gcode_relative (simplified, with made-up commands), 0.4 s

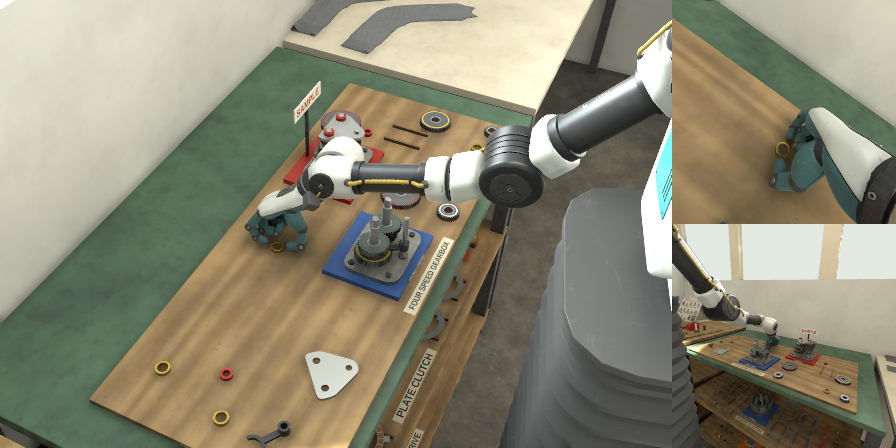R 605 -254 15, 1 21 -98, 100 -8 -1, 22, tips 17 21 107, 17 72 107, 6 44 75, -10 40 67, -22 39 60. Camera 301 711 1074, 14 -70 -70, -98 -20 1

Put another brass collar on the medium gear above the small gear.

G91 G1 X0.6 Y-0.1 Z-6.5 A0.0 B0.0 C0.0 S21.5
